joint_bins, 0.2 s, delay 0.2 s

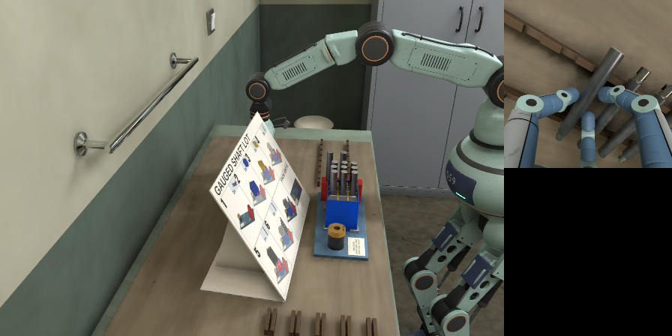R joints 20 62 50 3 61 -92, 619 -232 40, 0 0 -100, 33 94 0, 29, tips 0 -22 147, 20 11 147, -20 12 146. Torso joints 280. Base. Camera 873 1107 750, -15 -87 -47, -98 18 -3

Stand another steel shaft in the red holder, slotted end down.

128 128 128 128 128 128 40 128 128 128 127 127 128 129 128 129 128 128 128 128
